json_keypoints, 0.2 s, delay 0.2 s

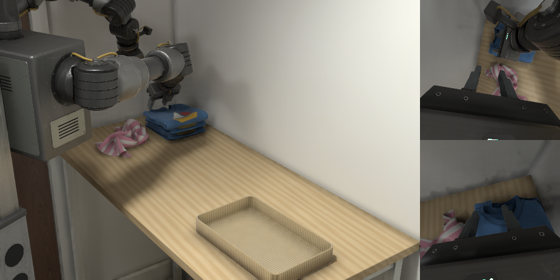R 728 59 88, 29 55 -78, 91 -42 4, 50. L 618 63 240, 45 19 -87, -37 -85 -37, 39. Base. Camera -939 -1204 867, 78 48 -41, 53 -85 0
{"right": {"points": [692.8, -7.6, 181.9, 696.1, 73.7, 86.9, 759.9, 43.9, 89.8]}, "left": {"points": [564.2, 40.9, 344.3, 607.5, 38.2, 228.6, 629.1, 88.5, 250.5]}, "base": [0.0, 0.0, 0.000]}

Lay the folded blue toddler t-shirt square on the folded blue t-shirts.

{"right": {"points": [690.6, -0.1, 181.1, 699.3, 80.1, 89.1, 743.0, 61.0, 89.0]}, "left": {"points": [564.1, 41.0, 344.3, 607.4, 38.3, 228.6, 629.0, 88.6, 250.6]}}
